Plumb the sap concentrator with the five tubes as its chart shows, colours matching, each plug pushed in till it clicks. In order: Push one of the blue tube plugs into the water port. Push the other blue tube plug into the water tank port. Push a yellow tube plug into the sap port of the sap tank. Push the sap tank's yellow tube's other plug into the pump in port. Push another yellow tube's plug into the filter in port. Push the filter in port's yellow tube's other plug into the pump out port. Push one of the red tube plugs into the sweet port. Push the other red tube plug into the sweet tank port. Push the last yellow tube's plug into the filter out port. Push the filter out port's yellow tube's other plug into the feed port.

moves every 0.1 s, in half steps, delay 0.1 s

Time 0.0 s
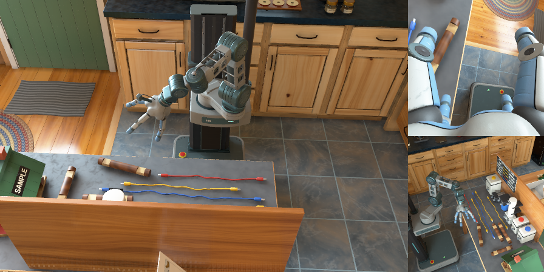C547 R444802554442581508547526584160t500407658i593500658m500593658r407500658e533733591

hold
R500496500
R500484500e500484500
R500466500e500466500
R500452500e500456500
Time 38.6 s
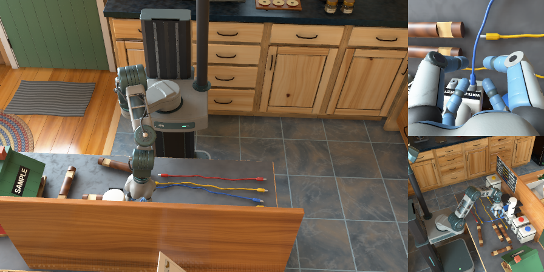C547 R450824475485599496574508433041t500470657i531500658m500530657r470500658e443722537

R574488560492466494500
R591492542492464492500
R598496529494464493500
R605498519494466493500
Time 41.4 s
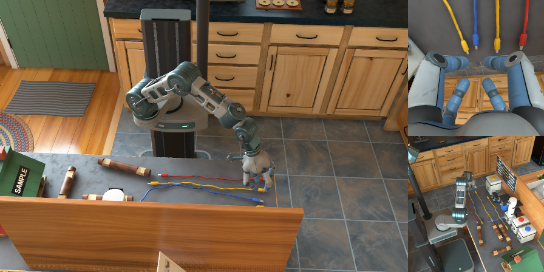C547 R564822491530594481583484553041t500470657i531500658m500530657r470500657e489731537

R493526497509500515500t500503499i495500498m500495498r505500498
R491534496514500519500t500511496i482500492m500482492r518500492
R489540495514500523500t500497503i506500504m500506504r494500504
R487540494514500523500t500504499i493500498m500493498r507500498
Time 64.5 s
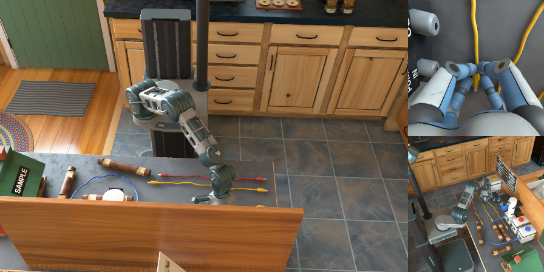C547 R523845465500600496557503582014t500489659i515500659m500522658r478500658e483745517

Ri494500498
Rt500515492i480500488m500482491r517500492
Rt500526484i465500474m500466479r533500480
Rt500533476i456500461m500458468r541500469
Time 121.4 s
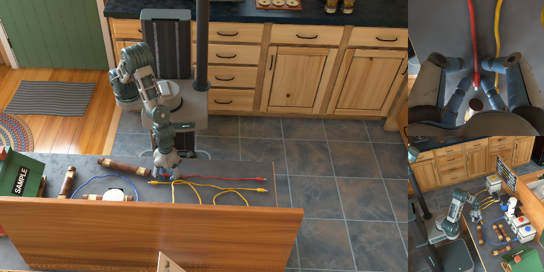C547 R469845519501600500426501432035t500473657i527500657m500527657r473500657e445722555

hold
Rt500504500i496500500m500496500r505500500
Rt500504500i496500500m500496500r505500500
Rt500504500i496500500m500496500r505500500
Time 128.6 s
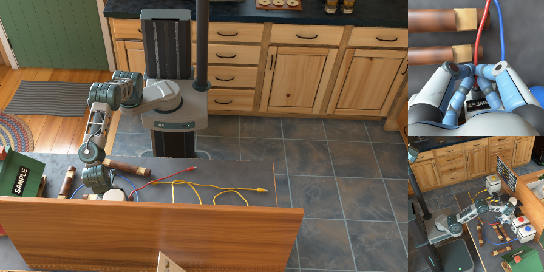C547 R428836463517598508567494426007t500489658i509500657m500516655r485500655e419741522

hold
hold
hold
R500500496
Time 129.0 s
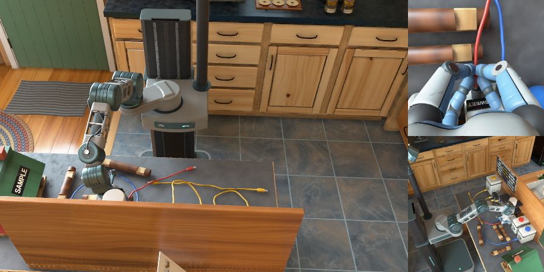C547 R428836463517598507567494426007t500489658i509500657m500516655r485500655e419741522

R499498493498500499500
R498496488496500500500
R498496484491502500500
R499496482487502501500
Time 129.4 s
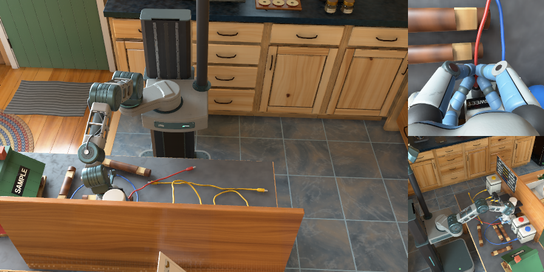C547 R428836462517598506567493426007t500489658i509500657m500516655r485500655e419741523

R498494480
R497492477491502500500
R497492477
R498490480
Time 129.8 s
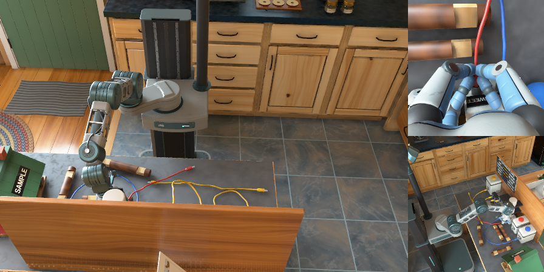C547 R428836461517599503567490426007t500490658i509500657m500516655r485500655e419741523

R497488477
R497486477
R497490477
R497494477
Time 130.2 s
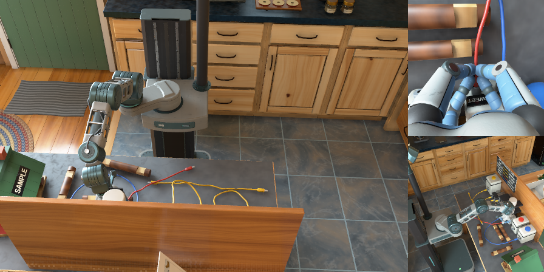C547 R428835461517598504567491426007t500489658i509500657m500516655r485500655e419741523

R498496484
R498498488
R499500493
R500500496
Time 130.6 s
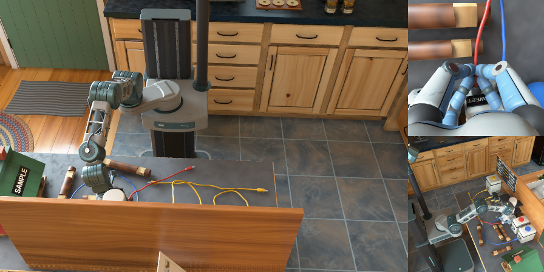C547 R428836461517599502567490426007t500490658i509500657m500516655r485500655e419740524

R500500496
hold
hold
R499500497t500529479i462500468m500467476r533500475
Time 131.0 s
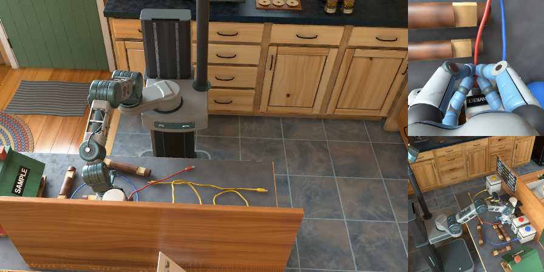C547 R428836461517599501567489426007t500490658i509500657m500516655r485500655e419740524

R500500500t500513490i481500485m500482489r518500489
Rt500493497i506500497m500502500r498500500
Rt500486499i516500500m500509502r490500502
R501500498500500500500t500483502i518500502m500511503r489500503
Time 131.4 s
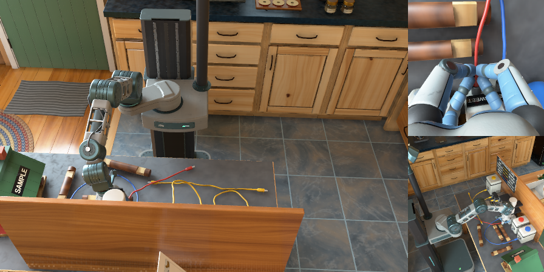C547 R428835461517599500566489426016t500484656i515500655m500518655r482500655e419739525

Rt500490502i512500502m500511503r489500503
R500500500t500497501i504500501m500505502r496500502
R498492506t500495500i505500500m500505500r495500500
R495478511t500496500
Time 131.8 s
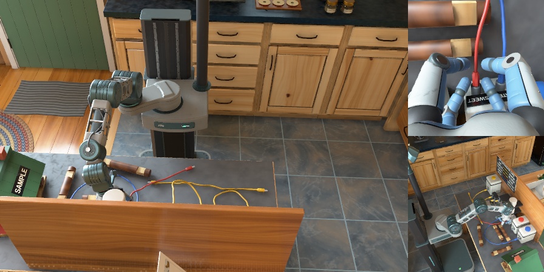C547 R428835461517599500566489426036t500473658i527500657m500528658r472500658e419739525

R499462522500496500500
R506450537497488501500
R519456547495478502500
R531476548493470501500
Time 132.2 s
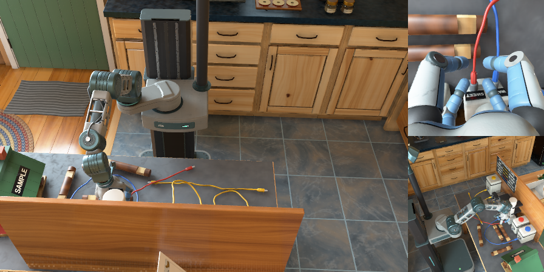C547 R429826468516599499572488432042t500470658i530500657m500531657r470500658e420732533

R541494546493464501500
R544500545492462503500
R545498548492462503500
R544498545492464503500
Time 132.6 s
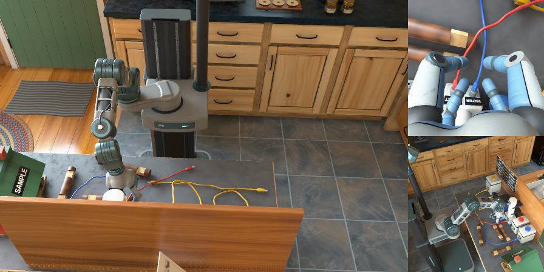C547 R438826478515599497588486455042t500470658i531500657m500531657r470500658e424726542

R544498545490464502500e517484542
R543498547490462502500e515486546
R545498548493462501500
R544498545493464501500
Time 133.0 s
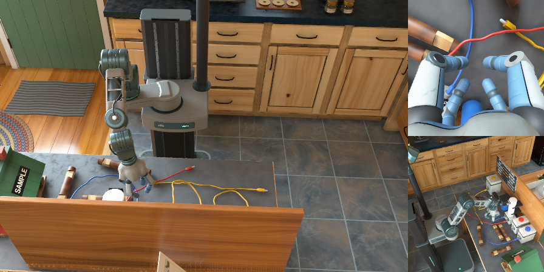C547 R449825489514599494598485485042t500470658i531500657m500531657r470500658e427723551

R544500545492464503500
R543498547490462502500
R544498545490462502500
R542498544492464503500
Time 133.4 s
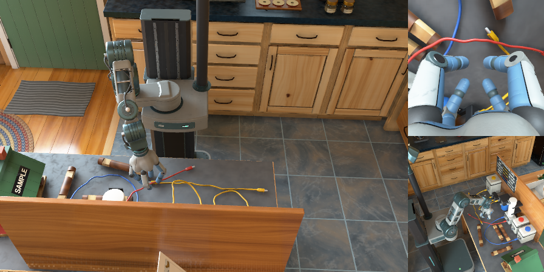C547 R456825497514599491599487509042t500470658i531500657m500531657r470500658e430719559

R543498547492464503500
R545500548492462503500
R543500547490462502500
R544498545491464500500
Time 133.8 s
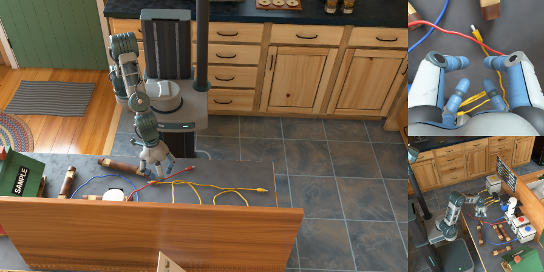C547 R466825507514598488593491536042t500470658i531500657m500531657r470500658e433716566

R544498545493464501500
R544500545492462503500
R544500545490462502500
R543498547490464502500
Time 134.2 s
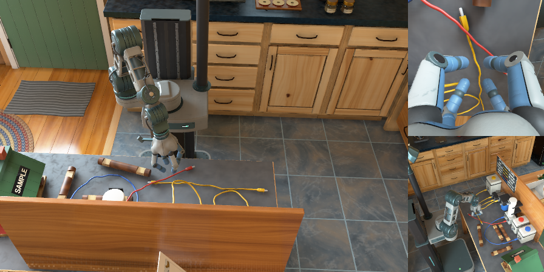C547 R476825518516598485577496563042t500470658i531500657m500531657r470500658e435714571

R543498547492464503500
R543498547492462503500
R543500547492462503500
R544498545491464500500e505488504
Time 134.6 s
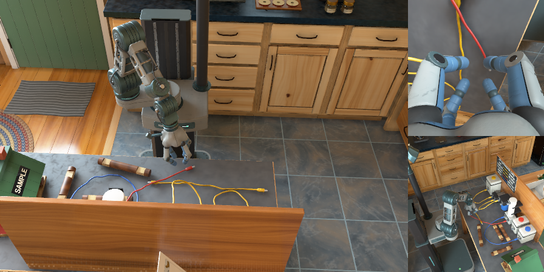C547 R484824526518597484560502580042t500470658i531500657m500531657r470500658e436712575

R542500544493464501500
R541500542492464503500
R534500537492472503500
R523498527496480500500
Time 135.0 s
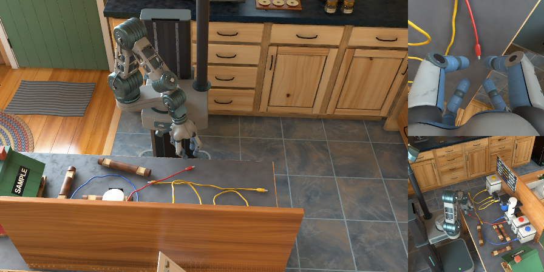C547 R493824535520596483539508592042t500470658i531500657m500531657r470500658e438711576

R513500514498488499500
R507500505
hold
hold
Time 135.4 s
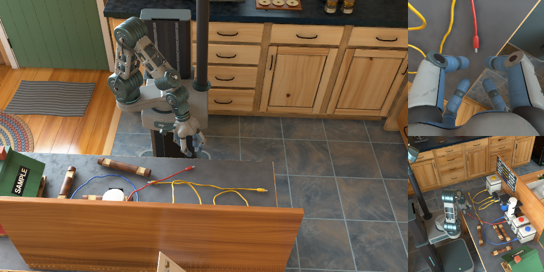C547 R495824537521596483534509594042t500470658i531500657m500531657r470500658e438710576

hold
R496508494503500503500t500503499i496500499m500496499r504500499
R492518488507500509500t500510496i485500494m500485494r515500494
R488532477511500516500t500504499i494500498m500494498r506500498
R485540469515502520500t500510497i485500494m500485494r515500494
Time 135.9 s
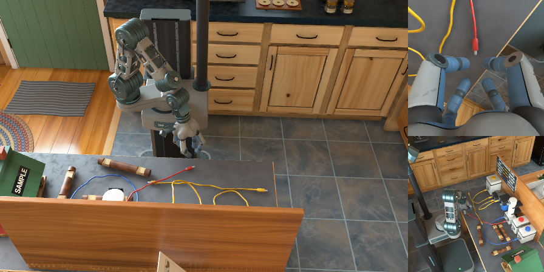C547 R493828534516598487533507594026t500477655i521500654m500522654r479500654e442712571

R482548466516502522500t500499501i501500501m500500501r500500501
R482550466516502522500t500495503i508500504m500507504r492500504
R485552474513500516500t500493503
R487550484507500509500m500507503
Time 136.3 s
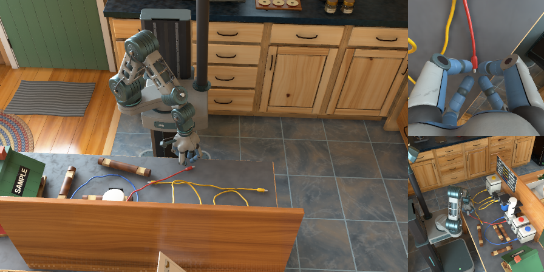C547 R489837529502600498534501594029t500475657i523500656m500523656r477500656e453718558

R491542492
R495530496i501500500r499500500
R498516499
R500506500
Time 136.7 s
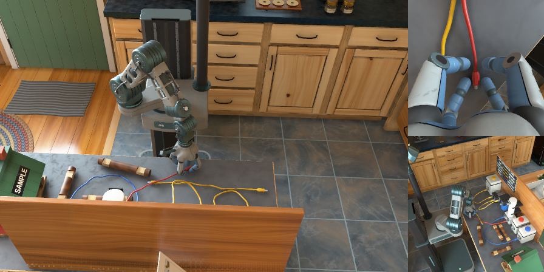C547 R488845527499600500534500594035t500473658i528500657m500527658r473500658e457721554

hold
Rt500505500i495500500m500495500r505500500
hold
Rt500506500i495500500m500495500r505500500
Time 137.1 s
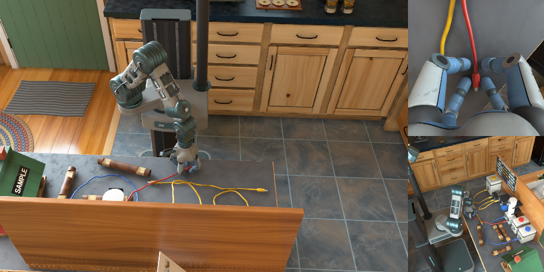C547 R488845527499600500534501594028t500476658i524500657m500524658r476500657e457721554

Rt500506500i495500500m500495500r505500500
Rt500506500i495500500m500495500r505500500
Rt500506500i495500500m500499500r500500499
Rt500506499i495500500m500500499r499500499
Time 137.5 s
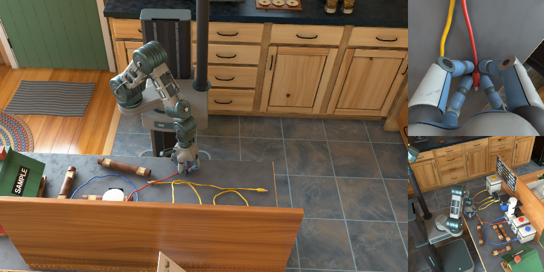C547 R488845527499600500534501594019t500484658i519500657m500521658r478500658e457721554

Rt500506499i495500500
Rt500505500i495500500
Rt500505500i495500500
Rt500501499i494500499
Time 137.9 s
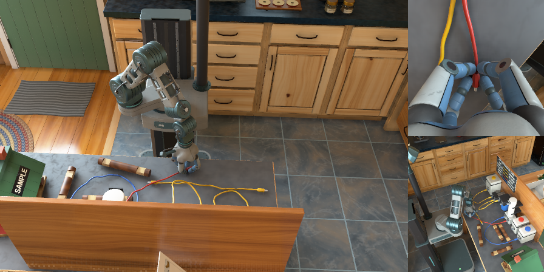C547 R488845527499600499534501594016t500487659i515500659m500522658r477500657e457721554

Ri492500499
Rt500503499i496500498
Rt500514493i480500488m500483491r517500492
Rt500525484i465500474m500467479r532500480
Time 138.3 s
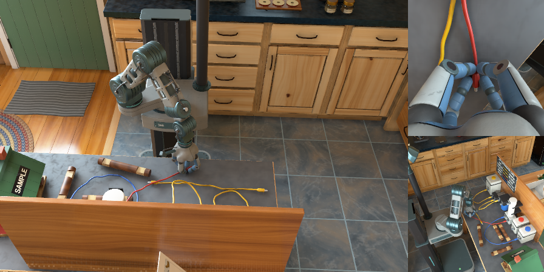C547 R487845527499600500534501594012t500488658i513500659m500519656r480500656e457721554

Rt500532477i456500462m500459469r540500470
R499500502t500530479i458500465m500464474r534500475
R500488500i459500465r534500475
R500476500t500530479i458500464m500465473r535500474
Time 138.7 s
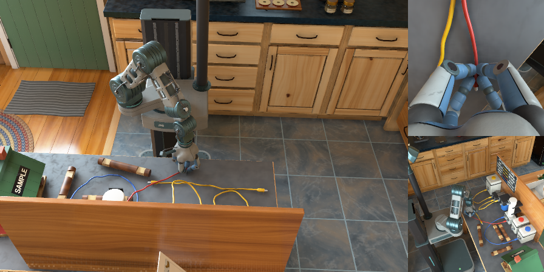C547 R488844527499600500534501594007t500489657i512500658m500515655r484500654e456720554

R500468500t500530478i458500463m500465472r536500473e481490518
R500468500
R500480500
hold
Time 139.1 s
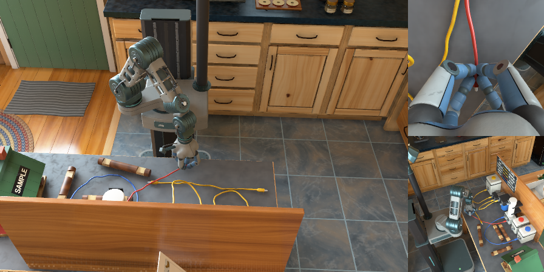C547 R488838527499600499534501594007t500489657i512500658m500515655r484500654e453718558

hold
hold
hold
hold
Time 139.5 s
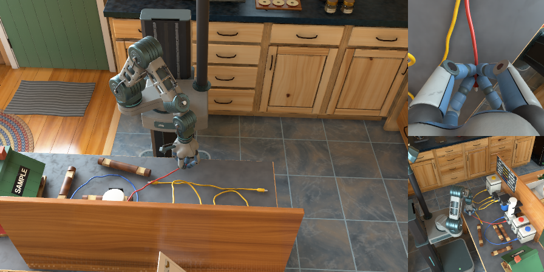C547 R488838527499600500534501594007t500489657i512500658m500515654r484500654e453718557

hold
hold
hold
hold
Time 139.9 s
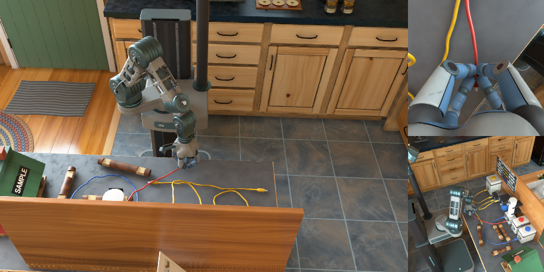C547 R488839527499600500534501594007t500489657i512500658m500515655r484500654e453718557

R494486498499506497500
R488468493497512497500
R479448484494520493500
R469434476491526490500
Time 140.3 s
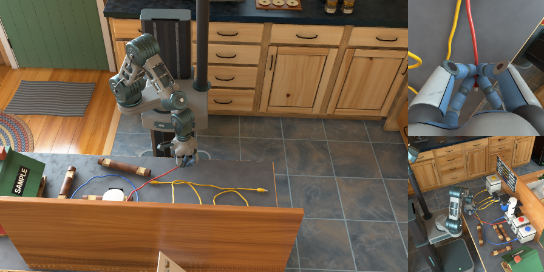C547 R485832525502600497541502591006t500489657i512500658m500515655r484500654e447715561

R461430470492532488500
R455432468493536491500
R457438464492538492500
R455440463494538493500
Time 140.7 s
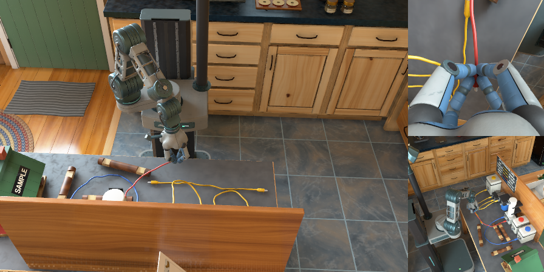C547 R477818518508599490563503578006t500490657i512500658m500515655r484500654e435711570

R455442463494538493500
R453442462494538493500
R455442463494538493500
R454444465494536493500
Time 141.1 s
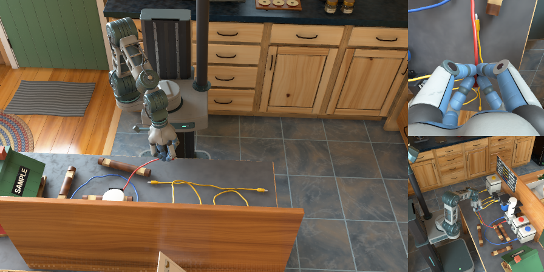C547 R467806510510598483582501557006t500490657i512500658m500515655r484500654e429709577

R452448464495536496500
R452452466495538496500
R450460465498538495500
R448466469498538495500
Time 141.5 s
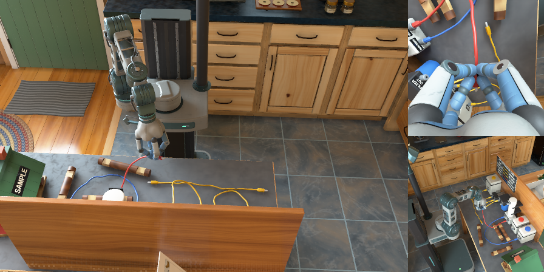C547 R457795503509597478594499533006t500490657i512500658m500515655r484500654e426709581

R445474470500538496500
R444482474500538496500
R441490475502538496500
R439496476502538496500
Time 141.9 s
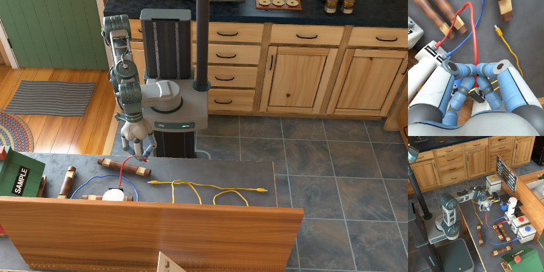C547 R445791497506597476600495505006t500490657i512500658m500515655r484500654e425709580

R438504477503538497500
R437510479505538498500
R434512480505538498500
R435510479505538498500
